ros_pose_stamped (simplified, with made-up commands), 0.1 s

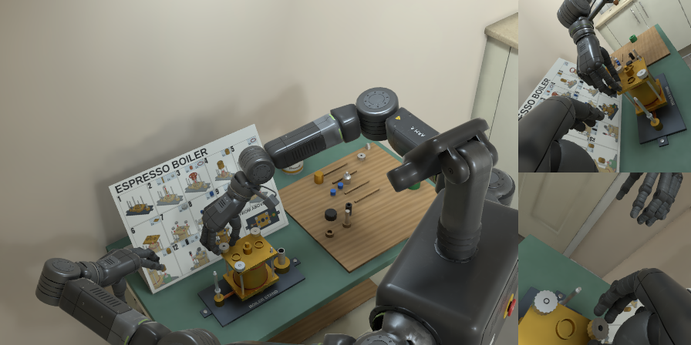R 541 -29 158, 1 3 -100, 45 89 3, 26, tips 15 26 125, 24 67 125, 6 67 126, -10 41 65, -21 39 59. L 596 195 209, -4 -28 -96, 10 95 -28, 96, tips 15 12 123, 21 -106 124, 4 -106 125, -13 -107 122, -28 -104 102. Base. Camera -147 727 1281, 45 -60 -66, -83 -56 -6
right_pose: {position: {x: 0.5414, y: -0.0288, z: 0.1584}, orientation: {x: 0.234, y: 0.972, z: 0.016, w: 0.002}}
right_gripper: {position: 0.0257}
right_thumb: {thumb_x: 0.0147, thumb_y: 0.0263, thumb_z: 0.1247}
right_index: {index_x: 0.0237, index_y: 0.0669, index_z: 0.1253}
right_middle: {middle_x: 0.0058, middle_y: 0.0671, middle_z: 0.1255}
right_ring: {ring_x: -0.0099, ring_y: 0.0410, ring_z: 0.0654}
right_little: {little_x: -0.0211, little_y: 0.0394, little_z: 0.0593}
left_pose: {position: {x: 0.5964, y: 0.1946, z: 0.2087}, orientation: {x: -0.051, y: -0.988, z: 0.142, w: 0.011}}
left_gripper: {position: 0.0960}
left_thumb: {thumb_x: 0.0150, thumb_y: 0.0120, thumb_z: 0.1231}
left_index: {index_x: 0.0211, index_y: -0.1057, index_z: 0.1242}
left_middle: {middle_x: 0.0040, middle_y: -0.1062, middle_z: 0.1253}
left_ring: {ring_x: -0.0125, ring_y: -0.1069, ring_z: 0.1215}
left_little: {little_x: -0.0281, little_y: -0.1044, little_z: 0.1022}
base: {forward: 0.0000, left: 0.0000, turn_left: 0.000}

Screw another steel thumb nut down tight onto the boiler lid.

right_pose: {position: {x: 0.5418, y: -0.0294, z: 0.1593}, orientation: {x: 0.065, y: 0.998, z: 0.016, w: -0.001}}
right_gripper: {position: 0.0255}
right_thumb: {thumb_x: 0.0146, thumb_y: 0.0265, thumb_z: 0.1247}
right_index: {index_x: 0.0237, index_y: 0.0670, index_z: 0.1253}
right_middle: {middle_x: 0.0058, middle_y: 0.0670, middle_z: 0.1256}
right_ring: {ring_x: -0.0099, ring_y: 0.0402, ring_z: 0.0661}
right_little: {little_x: -0.0208, little_y: 0.0395, little_z: 0.0595}
left_pose: {position: {x: 0.5963, y: 0.1945, z: 0.2084}, orientation: {x: -0.051, y: -0.988, z: 0.143, w: 0.012}}
base: {forward: 0.0000, left: 0.0001, turn_left: 0.000}
